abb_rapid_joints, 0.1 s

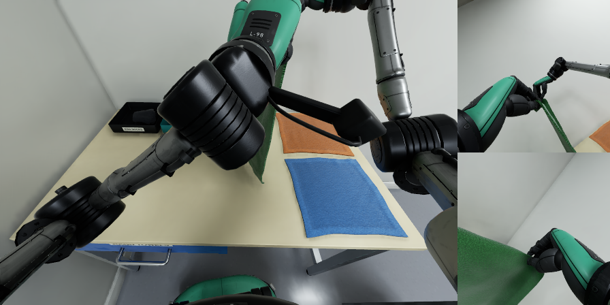R joints 74 30 -16 66 94 -76 -42, 643 -184 1234, 31 56 -77, 38 66 64, 0, tips 14 38 125, 21 54 127, 2 52 126, -13 48 122, -28 49 110. L joints 59 5 -57 132 -13 -79 47, 413 -136 1243, 76 -41 -51, -44 25 -86, 0, tips 14 -46 125, 23 -54 127, 2 -49 126, -12 -47 121, -28 -49 109. Torso joints 274. Base. Head -8 42. Camera 123 -12 1328, 67 -10 -73, -14 -99 1
T_ROB_R: MoveAbsJ [73.6,30.2,-16.5,66.2,94.2,-75.7,-42.4], vmax, fine, tool0;
T_ROB_R: g_MoveTo 0.0;
T_ROB_R: Set_thumb [14.5,38.1,125.1];
T_ROB_R: Set_index [21.3,53.5,126.6];
T_ROB_R: Set_middle [2.3,52.3,126.3];
T_ROB_R: Set_ring [-12.9,47.7,122.2];
T_ROB_R: Set_little [-27.7,49.1,109.6];
T_ROB_L: MoveAbsJ [59.2,5.4,-57.3,131.7,-12.7,-79.0,46.9], vmax, fine, tool0;
T_ROB_L: g_MoveTo 0.0;
T_ROB_L: Set_thumb [14.4,-46.2,124.5];
T_ROB_L: Set_index [22.8,-54.2,126.8];
T_ROB_L: Set_middle [2.3,-48.8,126.1];
T_ROB_L: Set_ring [-12.3,-47.2,121.4];
T_ROB_L: Set_little [-27.7,-48.5,108.7];
Set_torso [274.5];
Set_base [0.0,0.0,0.0];
Set_head [-7.9,42.0];

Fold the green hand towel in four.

T_ROB_R: MoveAbsJ [75.3,30.1,-16.1,65.4,94.4,-75.7,-41.8], vmax, fine, tool0;
T_ROB_R: Set_thumb [21.4,82.4,99.4];
T_ROB_R: Set_index [18.9,26.2,113.1];
T_ROB_R: Set_middle [5.1,38.3,118.4];
T_ROB_R: Set_ring [-12.8,47.7,121.8];
T_ROB_R: Set_little [-27.8,49.0,109.6];
T_ROB_L: MoveAbsJ [63.1,5.8,-57.1,130.8,-10.5,-78.9,48.8], vmax, fine, tool0;
T_ROB_L: g_MoveTo 0.5;
T_ROB_L: Set_thumb [21.2,-88.1,99.3];
T_ROB_L: Set_index [17.9,-25.8,112.4];
T_ROB_L: Set_middle [5.7,-35.3,118.4];
T_ROB_L: Set_ring [-12.2,-47.4,121.4];
Set_base [0.1,0.1,0.0];
